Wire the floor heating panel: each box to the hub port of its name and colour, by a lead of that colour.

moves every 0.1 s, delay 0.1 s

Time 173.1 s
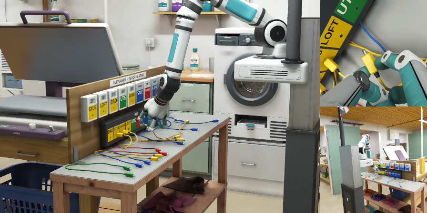C510 R484624800458581542557559444039t500528600i513499644m516522608r484522608l487498643e544478781

R484508510500480501500
R486505509500483501500
R489502507500486501500
R494501504500492500500
R498501502500497500500
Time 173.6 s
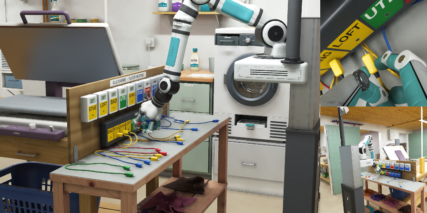C510 R476627804446580527572560465039t500528600i513499644m516522608r484522608l487498643e541481791

hold
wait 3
R501500501
R501499502
hold
hold
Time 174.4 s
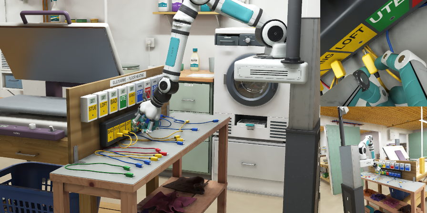C510 R475627805446580525573560467039t500528600i513499644m516522608r484522608l487498643e541481792

hold
R499503503501497502500
R496506505501495503500
R495505504500496503500
R495502503
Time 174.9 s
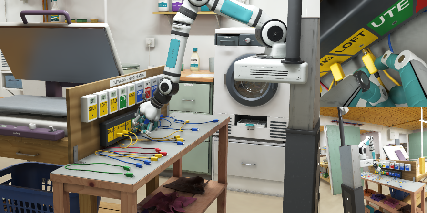C510 R474628806443578524573562471039t500528600i513499644m516522608r484522608l487498643e540482793

R496499503
R496499503
R496498503
R496499503
R495499503
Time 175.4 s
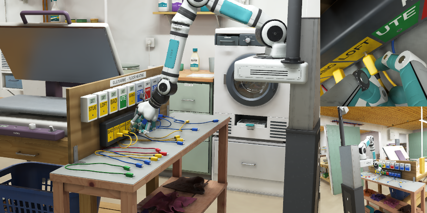C510 R471628807442578523572562471039t500528600i512500643m516522608r484522608l487500643e540483794

R495499502
hold
hold
hold
R500501501
R501502500
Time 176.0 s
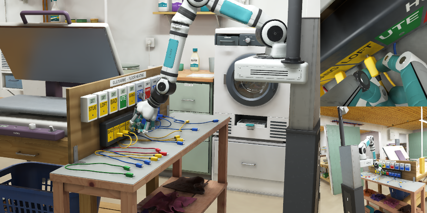C510 R470628808442578523573562471039t500528600i512502643m516522608r484522608l487501643e540483795

R501502500
hold
hold
Ri507498500l493497500
Ri508497500l492497500
